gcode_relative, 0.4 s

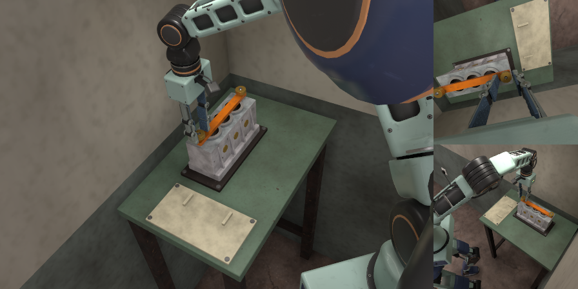R 535 253 976, 1 -1 -100, -69 72 -1, 38. Base. Camera -188 311 1643, 70 -9 -71, -23 -97 -10

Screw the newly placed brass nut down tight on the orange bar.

G91 G1 X0.0 Y0.0 Z0.0 A-0.1 B0.0 C0.4 S13.1
